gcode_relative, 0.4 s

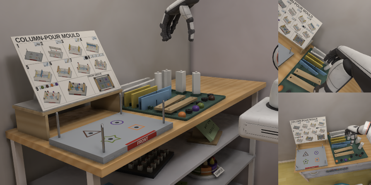R 560 -62 335, 0 0 -100, 100 1 0, 110, tips 21 1 177, 30 131 178, 6 133 178, -18 133 173, -39 136 151. Base. Camera -174 1159 426, 60 -76 -23, -79 -61 -4

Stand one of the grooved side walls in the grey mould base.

G91 G1 X48.9 Y-9.9 Z-31.4 A0.0 B-0.6 C0.9 S76.1
M100 (thumb) 0.0 13.4 0.0
M100 (index) -0.1 -14.0 0.0
M100 (middle) 0.1 -14.9 0.0
M100 (ring) 0.1 -15.0 0.0
M100 (little) -0.1 -11.0 1.8
